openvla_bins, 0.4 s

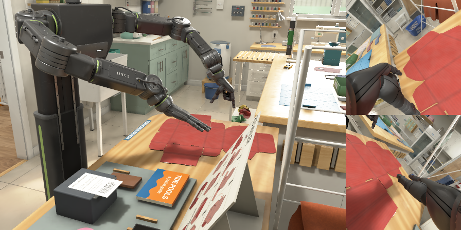R 32 66 1092, 7 95 31, 100 -7 -1, 41, tips 58 73 73, 29 121 81, 5 132 82, -19 124 78, -42 104 69. L 219 -49 1395, -19 91 36, -97 -22 5, 61, tips 13 11 103, 13 -89 104, 5 -37 62, -9 -34 56, -18 -33 50. Base. Camera 535, 2 -94 -34

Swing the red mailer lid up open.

124 131 128 132 133 136 129 128 128 128 128 128 128 128 128 128 128 128 128 128 128 128 128 128 128 128 128 128 193 128 128 128 128 128 128 128 128 128 128 128 128 128 128 128 128 128 128
